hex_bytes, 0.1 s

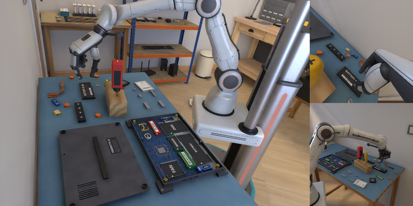R -263 457 923, -1 100 -1, -81 -1 -58, 20, tips 22 34 177, 22 89 179, 8 62 105, -14 57 94, -30 56 84. Base. Camera 1345, 7 52 85, 99 -13 0

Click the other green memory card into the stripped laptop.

7DE7B98038017E8859EF080D828800800800800800800800800800800800800800800800800
